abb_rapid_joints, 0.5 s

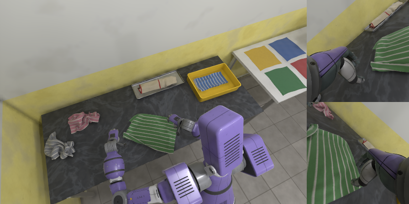R joints 38 16 -45 119 4 -88 35, 431 -1 112, 7 1 -100, 96 26 7, 47, tips 15 16 125, 21 77 126, 4 77 125, -12 78 122. L joints 24 62 -9 94 64 -50 -3, 489 414 113, 8 -1 -100, -98 18 -8, 46, tips 15 -16 125, 21 -78 125, 4 -77 125, -13 -78 122. Torso joints 499. Base. Camera 47 314 1308, 45 -19 -87, -39 -92 0
T_ROB_R: MoveAbsJ [37.8,15.6,-44.7,119.2,4.1,-88.2,35.1], vmax, fine, tool0;
T_ROB_R: g_MoveTo 46.5;
T_ROB_R: Set_thumb [14.9,15.7,124.5];
T_ROB_R: Set_index [20.9,77.1,125.7];
T_ROB_R: Set_middle [3.9,77.3,125.5];
T_ROB_R: Set_ring [-12.1,77.9,121.6];
T_ROB_L: MoveAbsJ [23.8,61.8,-9.0,94.4,63.9,-49.6,-2.9], vmax, fine, tool0;
T_ROB_L: g_MoveTo 46.4;
T_ROB_L: Set_thumb [15.3,-16.2,124.7];
T_ROB_L: Set_index [21.3,-77.7,125.2];
T_ROB_L: Set_middle [4.0,-77.4,125.1];
T_ROB_L: Set_ring [-12.6,-77.8,121.6];
Set_torso [498.9];
Set_base [0.0,0.0,0.0];

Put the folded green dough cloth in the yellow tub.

T_ROB_R: MoveAbsJ [49.2,16.8,-42.4,101.1,26.6,-75.6,14.0], vmax, fine, tool0;
T_ROB_R: g_MoveTo 46.7;
T_ROB_R: Set_thumb [15.0,14.9,124.6];
T_ROB_R: Set_index [21.0,77.4,125.9];
T_ROB_L: g_MoveTo 46.5;
T_ROB_L: Set_thumb [15.2,-15.5,123.9];
T_ROB_L: Set_index [20.6,-77.7,125.2];
T_ROB_L: Set_middle [4.0,-77.5,125.0];
T_ROB_L: Set_ring [-12.6,-77.9,121.7];
Set_base [-0.1,0.0,0.0];
